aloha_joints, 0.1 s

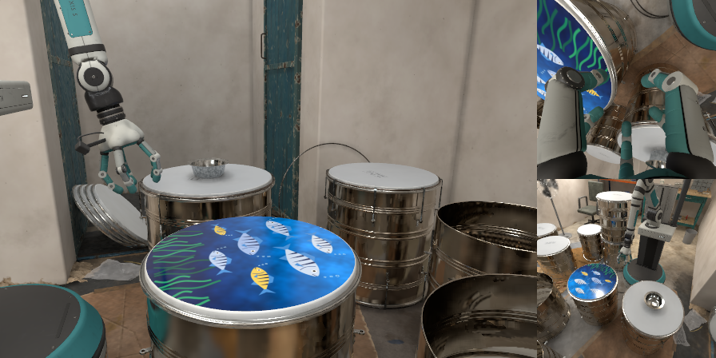R joints 18 30 139 -19 -6 -74, 443 -116 672, 29 -6 -96, 25 97 2, 84, tips 0 -57 147, 45 -14 147, 27 38 147, -27 38 147, -45 -15 147. Torso joints 547. Camera 470 -1038 899, 31 92 -25, 95 -32 0
[0.318, 0.516, 2.425, -0.340, -0.101, -1.288, 0.53, 0.000, -0.057, 0.147, 0.045, -0.014, 0.147, 0.027, 0.038, 0.147, -0.027, 0.038, 0.147, -0.045, -0.015, 0.147, 0.547]

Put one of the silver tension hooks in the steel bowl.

[0.286, 0.610, 2.443, -0.431, -0.276, -1.094, 0.41, 0.000, -0.048, 0.147, 0.033, -0.010, 0.147, 0.020, 0.028, 0.147, -0.020, 0.028, 0.147, -0.033, -0.011, 0.147, 0.547]
